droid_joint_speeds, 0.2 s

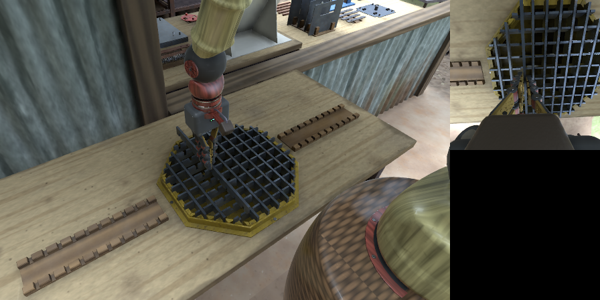R joints -16 21 35 104 -4 21 14, 496 125 107, 2 -2 -100, 9 -100 2, 5. Torso joints 382. Base. Camera 13 376 662, 61 -38 -69, -50 -86 3

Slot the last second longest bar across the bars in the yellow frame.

[-0.04, 0.07, 0.04, -0.04, 0.00, -0.07, 0.05, 1.00, 0.000, 0.000, 0.000, 0.00]
